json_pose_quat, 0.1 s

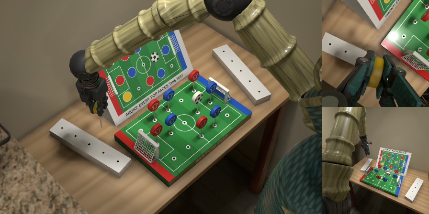R 807 -27 233, 5 -18 -98, -98 -22 -1, 14. Camera 10 686 1462, 39 -52 -76, -79 -61 0
{"arm": {"position": [0.807, -0.027, 0.233], "rotation": [0.055, 0.777, -0.622, 0.074], "gripper": 0.014}}

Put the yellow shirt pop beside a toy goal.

{"arm": {"position": [0.759, -0.046, 0.244], "rotation": [0.059, 0.761, -0.642, 0.067], "gripper": 0.012}}
